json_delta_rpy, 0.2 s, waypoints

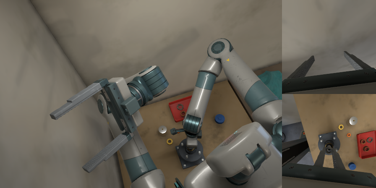R 326 -39 188, 0 0 -100, 84 -54 0, 27. L 238 323 946, -36 88 30, -60 3 -80, 128. Camera -9 212 1379, 53 -12 -84, -45 -88 -16

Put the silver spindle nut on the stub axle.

{"right": {"position": {"x": 1.2, "y": 0.0, "z": -18.7}, "rotation": {"roll": 0.0, "pitch": 0.1, "yaw": 0.0}, "grip": 0.00}, "left": {"position": {"x": 0.1, "y": -0.1, "z": 0.0}}}
